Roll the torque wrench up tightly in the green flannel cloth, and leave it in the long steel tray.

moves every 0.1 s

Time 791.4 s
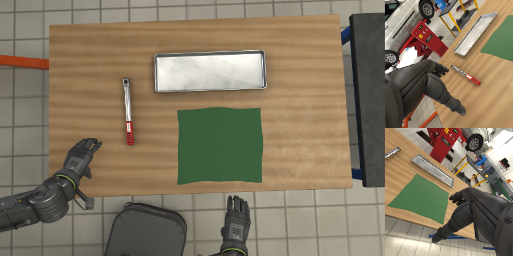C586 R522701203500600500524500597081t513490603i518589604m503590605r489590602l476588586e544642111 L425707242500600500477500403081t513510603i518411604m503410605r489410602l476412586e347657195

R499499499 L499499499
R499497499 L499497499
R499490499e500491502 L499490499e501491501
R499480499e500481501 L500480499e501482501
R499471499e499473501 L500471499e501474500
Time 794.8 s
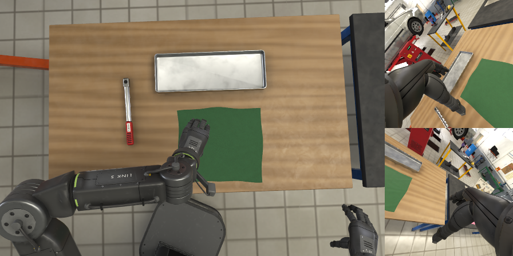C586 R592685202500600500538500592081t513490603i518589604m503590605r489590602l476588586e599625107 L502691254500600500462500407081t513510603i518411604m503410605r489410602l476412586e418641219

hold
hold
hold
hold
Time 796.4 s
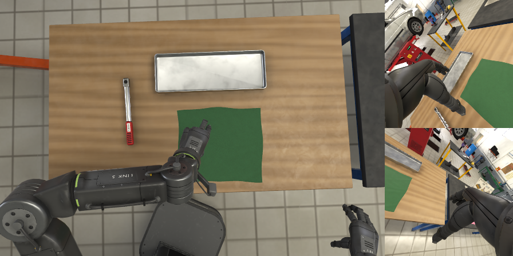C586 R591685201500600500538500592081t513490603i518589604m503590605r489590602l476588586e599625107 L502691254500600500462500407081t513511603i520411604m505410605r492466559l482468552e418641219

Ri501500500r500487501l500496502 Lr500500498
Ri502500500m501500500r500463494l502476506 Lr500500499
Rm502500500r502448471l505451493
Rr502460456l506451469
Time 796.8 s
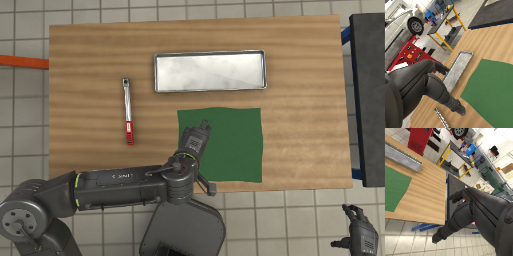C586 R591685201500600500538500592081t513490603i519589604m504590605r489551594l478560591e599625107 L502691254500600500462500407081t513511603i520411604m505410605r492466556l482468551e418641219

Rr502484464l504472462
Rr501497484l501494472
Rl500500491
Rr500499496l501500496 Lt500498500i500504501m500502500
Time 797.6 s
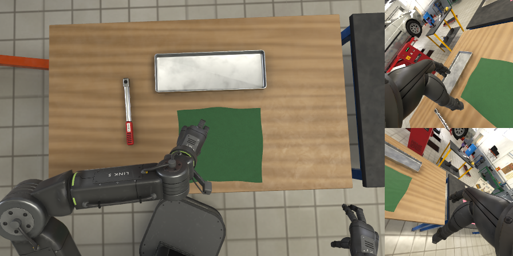C586 R592685201500600500538500592081t513489603i520589604m505590605r492533556l482532551e599625107 L500692255500600500459500409071t513503604i520419605m505420605r492466556l482468551e414643219

L458533517500518500500t500496500i500502500m500501500
L453538519500520500500t500488501i500506501m500505500r500500498l501499498
L452539520500522499500t500499500i500502500m500501500r500500499l500499500e461528486
L452540520500522499500e465527485
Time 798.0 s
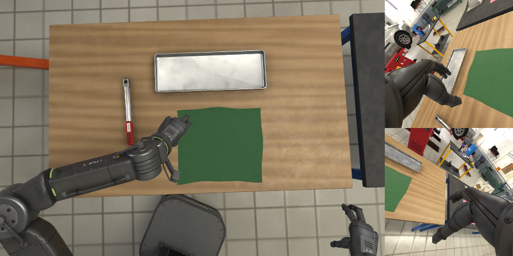C586 R591685202500600500538500592081t513489603i520589604m505590605r492533556l482532550e599626107 L485705262500600500439499421056t513493605i520425606m505425605r492466555l482467549e401653216

L452540520501522499500r500500501l500500501
L452540519501522500500
L452539520501522500500
L452539520501522500500
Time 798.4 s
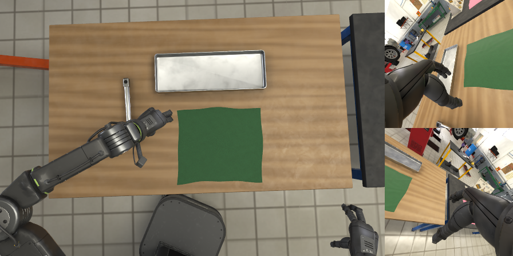C586 R591685201500600500538500592081t513489603i520589604m505590605r492533556l482532550e599625107 L469718268500600500421500439061t513498604i520424605m505424605r492466556l482467550e391662211

L452540520501522500500
L452540520501522500500
L452540520501522500500
L452539520501522500500
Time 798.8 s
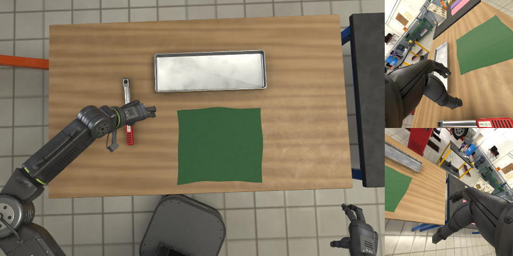C586 R591685202500600500538500592081t513489603i520589604m505590605r492533556l482532550e599625107 L455730275500600500409500458061t513498604i520424605m505424605r492466556l482467550e389670210

L454538519501522500500
L456536518501521500500
L465530515501518500500e523519515
L473522511501513500500
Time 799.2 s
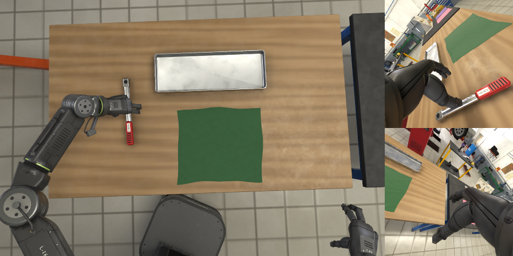C586 R591685202500600500538500592081t513489603i520589604m505590605r492533556l482532550e599625107 L439744282501600499401501484061t513498604i520424605m505424605r492466556l482467550e395677214

L484513506501508501500
hold
hold
hold
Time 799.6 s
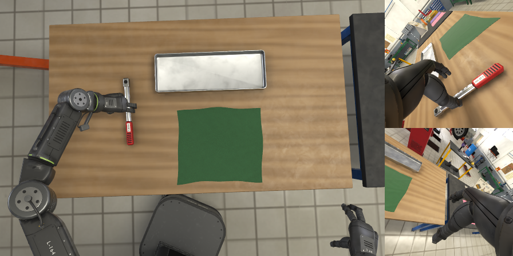C586 R591685202500600500538500592081t513489603i520589604m505590605r492533556l482532550e599625107 L435748284500600500400500491061t513498604i520424605m505424605r492466556l482467550e398680216

hold
L500499499500500500500
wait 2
L500505499t500495500i500504500m500504500
L500512500i500505500m500510500
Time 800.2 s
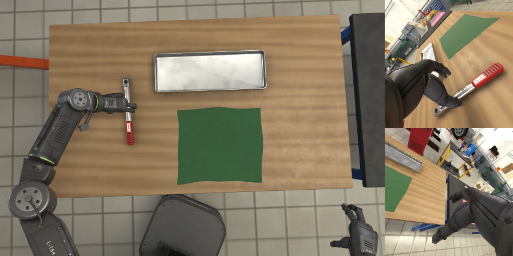C586 R591685202500600500538500592081t513489603i520589604m505590605r492533556l482532550e599625107 L435748284500600500400500491060t513497604i520425605m505424605r492466556l482467550e398680216

L500524501t500495500i500505500m500505500
L500532502t500495500i500505500m500505500
L500534501t500495500i500505500m500503500
L500532501t500499500i501500500m500501500
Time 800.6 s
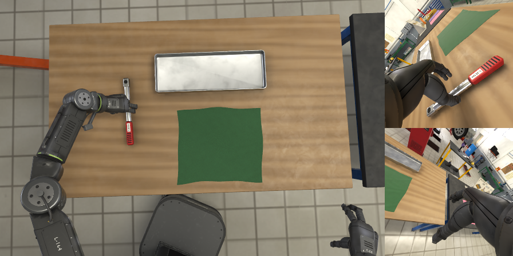C586 R591685202500600500538500592081t513489603i520589604m505590605r492533556l482532550e599625107 L435757285500600500400500491046t513490604i520432605m505432605r492466556l482467550e403686218

L500526500t500493500i500503500m500504500r500500499l500500499
L500522499t500499500i500501500m500501500r500499500
L500516498t500495500i500503500m500503500r500500499
L500511498t500501500i500501500m500499500r500500501e509513500
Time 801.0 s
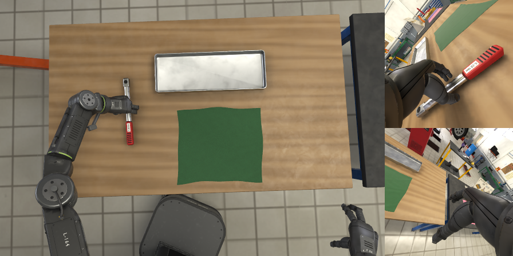C586 R591685202500600500538500592081t513489603i520589604m505590605r492533556l482532550e599625107 L435765285501600500400501491040t513487605i520434605m505434605r492466555l482467550e408691219

hold
Lm500499500
hold
hold
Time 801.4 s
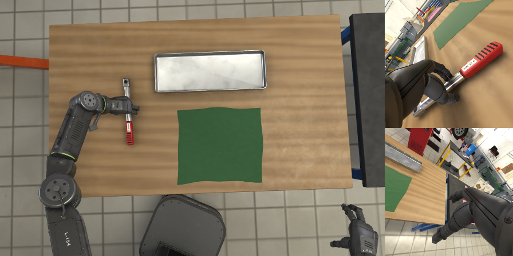C586 R591685202500600500538500592081t513489603i520589604m505590605r492533556l482532550e599625107 L434767285500600500400500491041t513488605i520434605m505434605r492466556l482467550e409693218

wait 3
L501498498
hold
L500498497
hold
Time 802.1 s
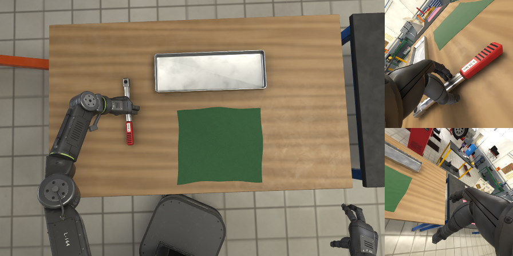C586 R591685202500600500538500592081t513489603i520589604m505590605r492533556l482532550e599625107 L435767285500600500400500491041t513488605i520434605m505434605r492466556l482467550e408693218

L500499498
hold
hold
Lt500494500i500506500m500506500
Lt500489500i500511500m500511500
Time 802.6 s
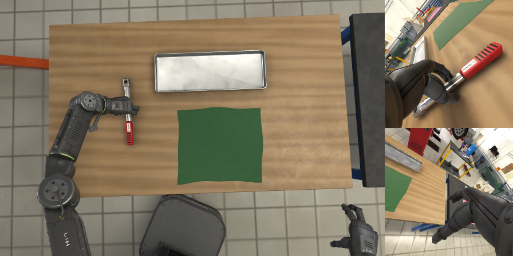C586 R591685202500600500538500592081t513489603i520589604m505590605r492533556l482532550e599625107 L435767285500600500400500491035t513485605i520437606m505437605r492466556l482467550e408693218

Lt500488500i500512500m500512500
Lt500490500i500506500m500505500
Lt500496500i500501500
Lt500497500
Lt500492497i499507498m500506498r500500499
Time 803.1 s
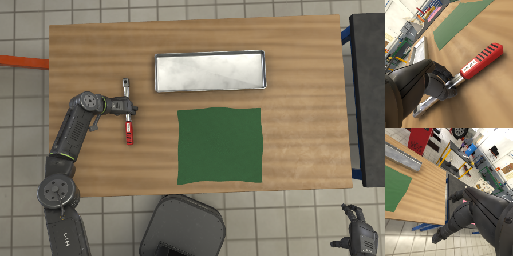C586 R591685202500600500538500592081t513489603i520589604m505590605r492533556l482532550e599625107 L435767285500600500400500491018t513475605i520444606m505444606r492466556l482467550e408693218

Lt501483494i498512497m500510496r500500497l500500498
Lt502478491i498515495m499513495l501500498
Lt502479492i498513496
L500495499r500500498l501499498
L500490498t502480492m500510496r500500498
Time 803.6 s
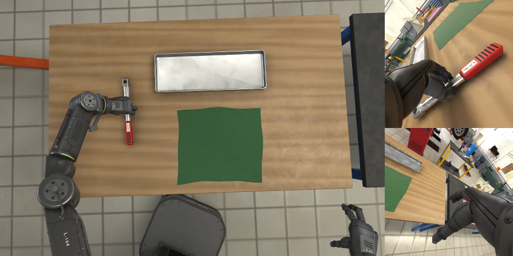C586 R591685202500600500538500592081t513489603i520589604m505590605r492533556l482532550e599625107 L435767285500600500400500491014t512474604i519447605m504447605r492466552l483466547e408693218

L500481499t502481493i499511497m500509497r500500498l500500498
L500471498t502483494i499510497m500508497r500500498l500500498
L500461498t502484495m500508497r500500498
L500457498t502486495i499509497m500507497r500500498l500500498
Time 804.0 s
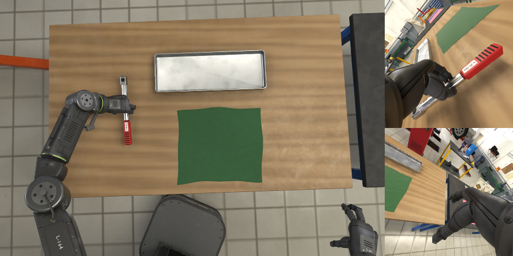C586 R591685202500600500538500592081t513489603i520589604m505590605r492533556l482532550e599625107 L435758285500600500400500491015t513474604i519447606m505446605r492466550l482466545e403688217

L500460498t501487496i500508497r500499498
L500468498t501488496m500506497l500499499
L501479499i499507498m500506498l500499499
L500488499r499499499
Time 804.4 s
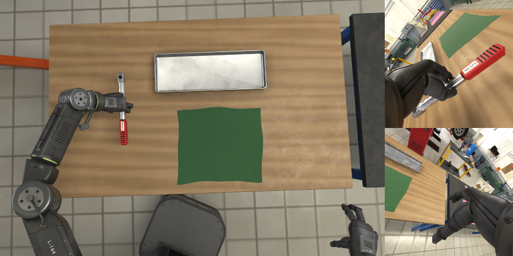C586 R591685202500600500538500592081t513489603i520589604m505590605r492533556l482532550e599625107 L434749285500600500400500490015t513475604i520447605m505446605r492465548l482465543e399683216

Lt501486496i499507498
hold
hold
B500499501
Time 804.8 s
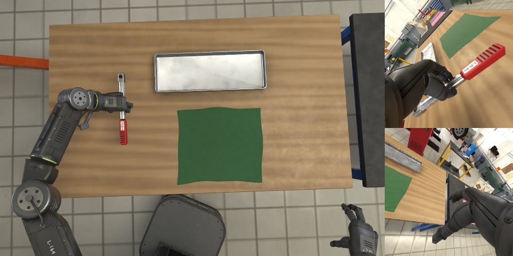C586 R591685202500600500538500592081t513489603i520589604m505590605r492533556l482532550e599625107 L434748285500600500400500491015t512474604i520447606m505446606r491465548l482465543e398683216

B503494508
Lt502488496r500499499 B509485523
B516475539
B523466553
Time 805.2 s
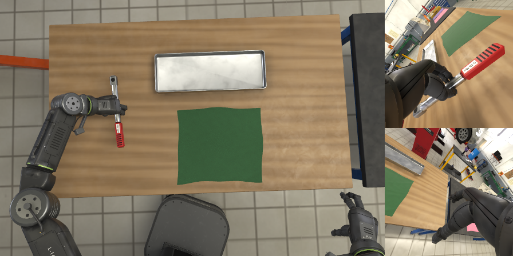C586 R592684211500600500531500595081t513489603i520589604m505590605r492533556l482532550e606625116 L429748282501600500402501483015t513474604i520447606m505446606r491464547l482465543e399683212

B528459563
B530455570
B531454572
Lt501487496m500506497 B530456570
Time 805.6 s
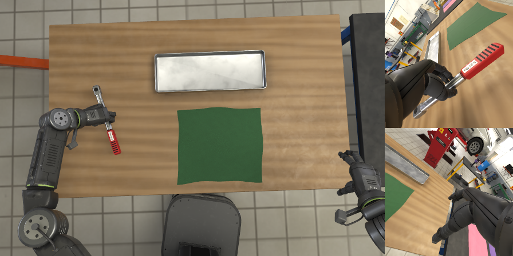C586 R593685238500600500511501599081t513489603i520589604m505590605r492533556l482532550e625625145 L420748274500600500407500463015t513474604i520447606m505446606r491464547l482465543e403683199

B527460564
B523466554
B517474540
Lt501486495i498508497 B510484524
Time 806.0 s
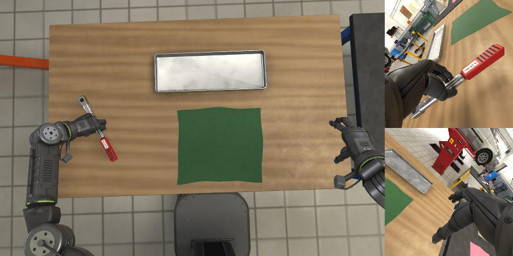C586 R590685256500600499496501600081t513489603i520589604m505590605r492533556l482532550e636625172 L413748267500600500413500450015t513474604i520447606m506447605r491464547l482465543e408683189

Lt501485495m499507497
hold
Lt502483494i499509497
Lm500508497
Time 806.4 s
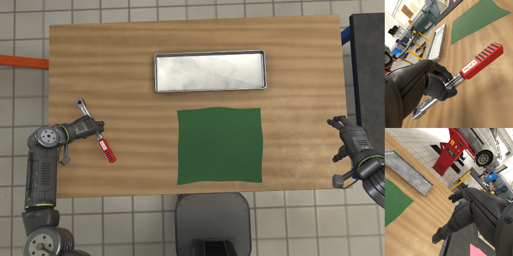C586 R589684256500600500496500600081t513489603i520589604m505590605r492533556l482532550e637625174 L412748265500600500414500449015t513474604i520447605m505447605r491464547l482465543e408683188

Lt502482494i499510497
hold
hold
Lt502484494i498509497
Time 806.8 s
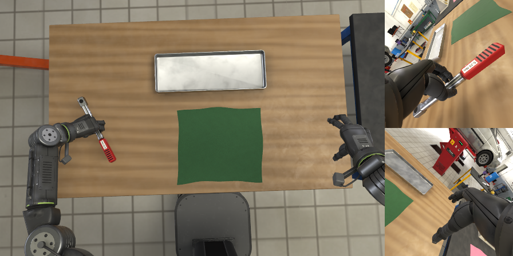C586 R589685257500600499496501600081t513489603i520589604m505590605r492533556l482532550e636625174 L412748266500600500414500450015t513474604i520447605m506446605r491464547l482465543e409683188

hold
hold
hold
hold
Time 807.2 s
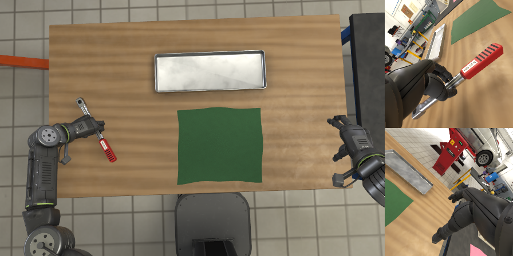C586 R589685256500600500496500600081t513489603i520589604m505590605r492533556l482532550e636625174 L412748266500600500414500450015t513474604i520447605m506447605r491464547l482465543e409683188

hold
R506500498500501500500
R514501497501503500500
R525504496501506500500e508506490
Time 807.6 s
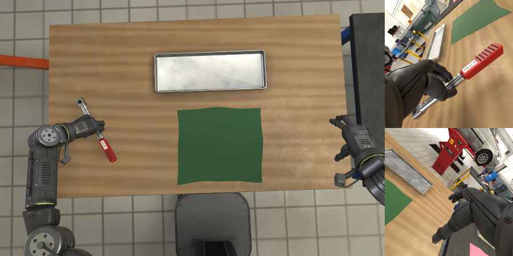C586 R591685256500600500497500600081t513489603i520589604m505590605r492533556l482532550e637626174 L412748266500600500414500450015t513474604i520447605m506447605r491464547l482465543e409683188

R536508494502508500500e511509484
R545513492502511500500e515513480
R552518488502512501500e518519476
R555525485501514502500e521525474
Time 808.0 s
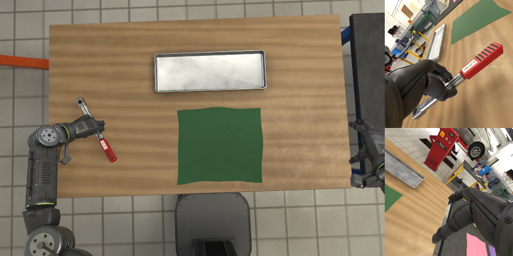C586 R606690254499600502509498600081t513489603i520589604m505590605r492533556l482532550e642630167 L412748266500600500414500450015t513474604i519447605m506447605r491464547l482465543e409683188

R553534482501514503500
R546543479500513504500e521538476
R535552478499511505500e521546479
R521559479498507506500e519553485
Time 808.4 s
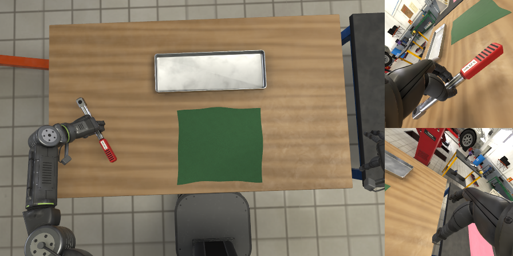C586 R620704248493600503524499597081t513489603i520589604m505590605r492533556l482532550e650642158 L412748266500600500414500450015t513474604i519447605m506447605r491464547l482465543e409683188

R503564482497504507500e516557495
R485565485497499507500e513561502
R467564489497495507500e509559512
R452559492498491506500e504556522
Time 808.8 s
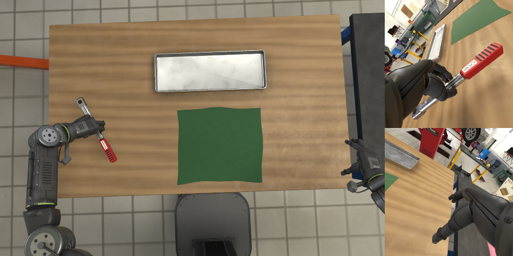C586 R615725244485599500522504597081t513489603i520589604m505590605r492533556l482532550e654661156 L412748266500600500414500450015t513474604i519447605m506447605r491464547l482465543e409683188

R441552494498487504500e500552529
R435544495499485503500e495548534
R434536494501483501500e492536538
R436528494502481499500e489525541
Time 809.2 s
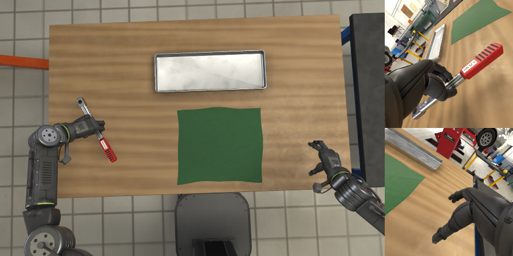C586 R593740242482598496505505600081t513489603i520589604m505590605r492533556l482532550e653677166 L412748266500600500414500450015t513474604i519447605m506447605r491464547l482465543e409683188

R441522492503481497500e488515541
R449517491503482496500e487510538
R457513490503484496500e487506534
R466510491503486496500e489501529
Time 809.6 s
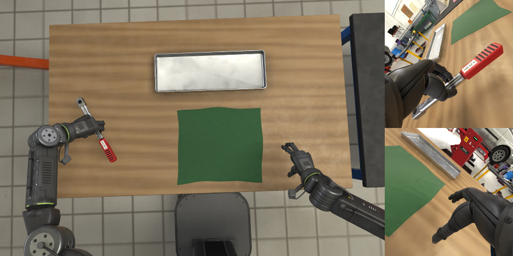C586 R577746240488599496485502599081t513489603i520589604m505590605r492533556l482532550e649681179 L412748266500600500414500450015t513474604i519447605m506447605r491464547l482465543e409683188

R475507492503488497500e490499523
R483505494502491497500e492498518
R490503495501494498500e495497512
Lt501484495i499509497
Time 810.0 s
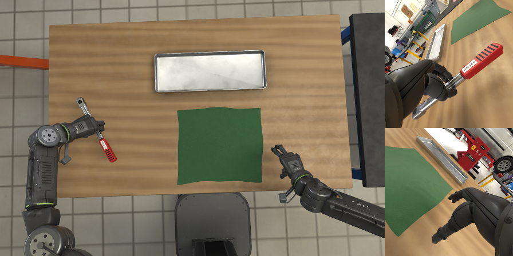C586 R571748238492600498475500597081t513489603i520589604m505590605r492533556l482532550e646681186 L412748266500600500414500450015t513474604i520447605m506447605r491464547l482465543e409683188

R499500498
hold
hold
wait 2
R501499498
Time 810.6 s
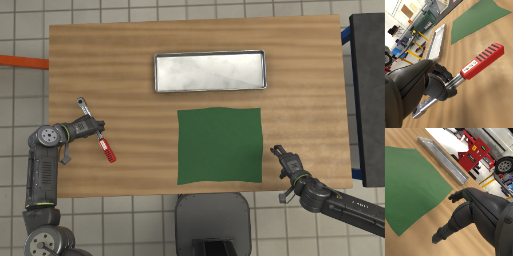C586 R571748238492600497475500597081t513489603i520589604m505590605r492533556l482532550e646680186 L412748266500600500414500450015t513474604i520447605m506447605r491464547l482465543e409683188

Lt501485496i499508498
hold
R501499498
Lt501487496i499507498m499507497
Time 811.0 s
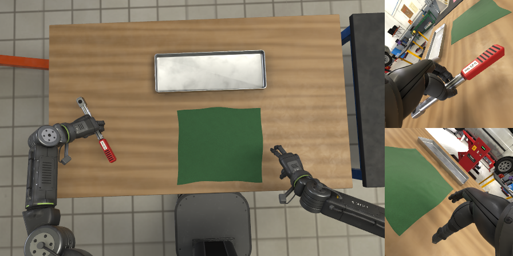C586 R571747238492600497475501597081t513489603i520589604m505590605r492533556l482532550e646680186 L412748266500600500414500450015t513475605i520447606m506447605r491464547l482465543e409683188

Lt501488496i499506498m499506497
Lt501489497m499505498
Rt500502501i500495501m500498500 Lt501490497i500505498
Rt500507501i500490501m500492500 L508498497500498500500
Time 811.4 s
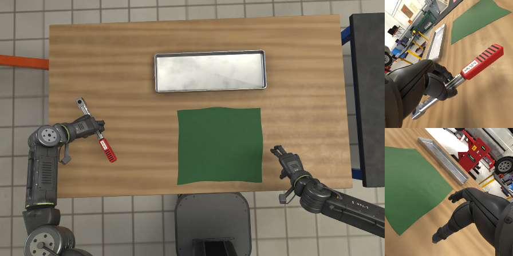C586 R571747238492600497475501597081t513491604i520586605m505588605r492533556l482532550e646680186 L412748266500600500414500449015t513475605i520447605m505447605r491464547l482465543e409683188

Rt500511501i500486501m500488500 L517498496500496500500t501489496
Rt500512501i500488500m500488500 L532499494500491500500t501487496i499506498
Rt500512500i500489500m500488500 L545500491500487500500t501486495i499507498m500506497
Rt500512500i500489500m500488500 L557500489500484500500t501484495i498508498m500507497
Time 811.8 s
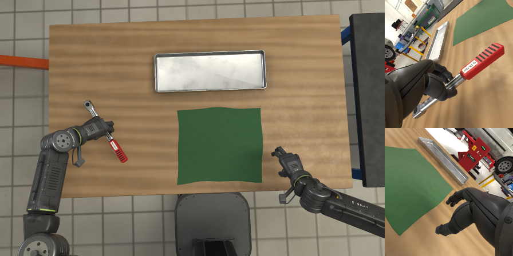C586 R571747238492600497475501597057t513503605i520571605m505575605r492533556l482532550e646680186 L420749265500600500418500443015t513475604i521447605m505447605r491464547l482465543e406682183

Rt500511500i500496500m500488500 L564500488500482500500t502483495m500508497
R500500499t500504500i500495500m500495500 L568500488501482500500t502483494e496487496
Rt500503500m500496500 L569500488501481499500t502484495i499509497e500489503
Rt500499500i500499500m500499500 L569501487501482499500e504491510
